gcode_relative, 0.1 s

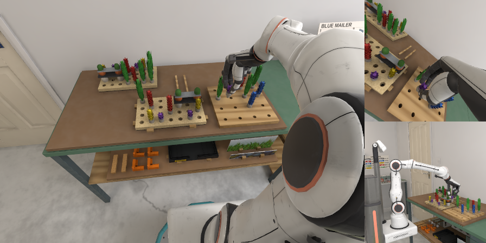R 572 -112 179, 0 0 -100, 99 10 0, 17, tips 21 47 176, 34 84 178, 9 86 178, -14 58 81, -31 59 73. Base. Camera 18 148 629, 65 -6 -76, -10 -100 0

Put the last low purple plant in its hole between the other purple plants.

G91 G1 X-4.2 Y22.6 Z2.6 A0.2 B0.2 C-1.6 S2.5
M100 (ring) -0.4 1.0 -1.2
